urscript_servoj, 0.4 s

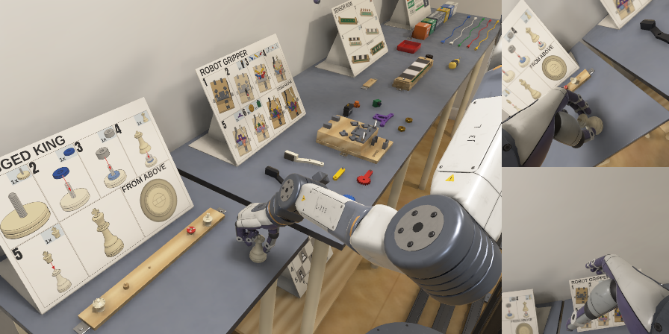R joints 86 44 -78 124 -145 69 -57, 576 -46 492, 39 65 -66, 91 -39 15, 96, tips 15 -12 123, 21 106 124, 4 106 125, -13 107 122, -28 104 102. L joints 0 60 -39 106 18 -38 50, 431 334 42, -1 0 -100, -100 8 1, 25, tips 15 -27 125, 24 -67 125, 6 -67 125, -10 -40 66, -21 -39 60. Torso joints 905. Camera 81 928 719, 44 -69 -57, -83 -56 3
servoj([1.5034, 0.7710, -1.3651, 2.1637, -2.5329, 1.2090, -0.9873]) # right
rq_move(0) # right
set_thumb([0.015, -0.012, 0.123]) # right
set_index([0.021, 0.106, 0.124]) # right
set_middle([0.004, 0.106, 0.125]) # right
set_ring([-0.013, 0.107, 0.122]) # right
set_little([-0.028, 0.104, 0.102]) # right
servoj([0.0025, 1.0525, -0.6843, 1.8444, 0.3076, -0.6650, 0.8731]) # left
rq_move(188) # left
set_thumb([0.015, -0.027, 0.125]) # left
set_index([0.024, -0.067, 0.125]) # left
set_middle([0.006, -0.067, 0.125]) # left
set_ring([-0.010, -0.040, 0.066]) # left
set_little([-0.021, -0.039, 0.060]) # left
set_torso([0.905])

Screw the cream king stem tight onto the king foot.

servoj([1.5017, 0.7708, -1.3663, 2.1616, -2.5351, 1.2073, -0.9872]) # right
servoj([-0.0741, 0.6272, -0.4299, 1.8650, -0.1123, -1.3765, 1.4202]) # left
set_index([0.024, -0.066, 0.125]) # left
